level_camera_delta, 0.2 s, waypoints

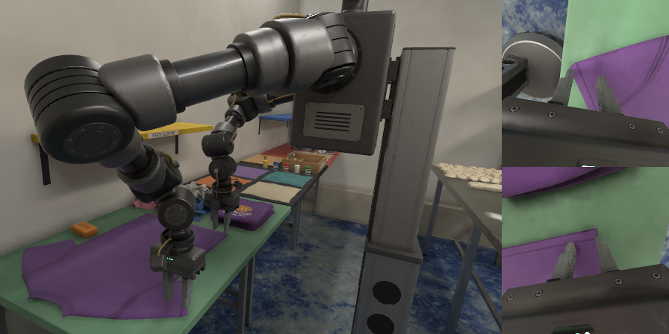R -78 433 920, 0 100 0, 92 0 -40, 32. L -135 433 553, 0 100 -1, -92 0 40, 36. Base. Camera 467, 1 23 97, 100 -6 0

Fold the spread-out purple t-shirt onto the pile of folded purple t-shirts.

R500522501500500500500 L500523501501500501500 B500500501
